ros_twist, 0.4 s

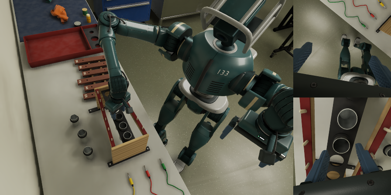R 429 -219 218, 0 -1 -100, 100 2 0, 51. L 401 249 523, 0 0 -100, 0 -100 0, 110. Base. Camera 776 146 1029, -50 -32 -80, -65 76 10

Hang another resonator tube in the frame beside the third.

right_twist: {linear: {x: 0.130, y: -0.087, z: 0.080}, angular: {x: 0.01, y: 0.01, z: 0.00}}
right_gripper: {position: 0.062}
left_twist: {linear: {x: 0.000, y: 0.000, z: 0.000}, angular: {x: 0.00, y: 0.00, z: 0.00}}
left_gripper: {position: 0.110}
cmd_vel: {linear: {x: 0.000, y: 0.000}, angular: {z: 0.000}}
